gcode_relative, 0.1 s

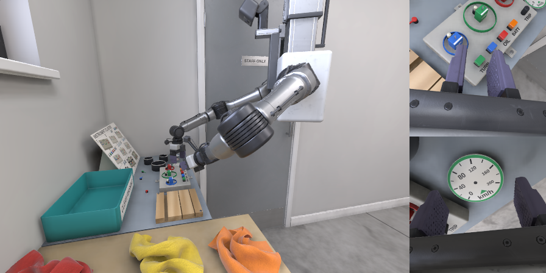R 625 -71 899, -1 0 -100, -25 -97 1, 85. L 481 205 975, 75 -43 -50, -50 -87 0, 29. Base. Camera 219 973 1292, 21 -95 -22, -98 -22 -1

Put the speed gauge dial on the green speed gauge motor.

T1 G91 G1 X0.0 Y0.0 Z0.0 A0.1 B0.0 C-0.2 S85.2
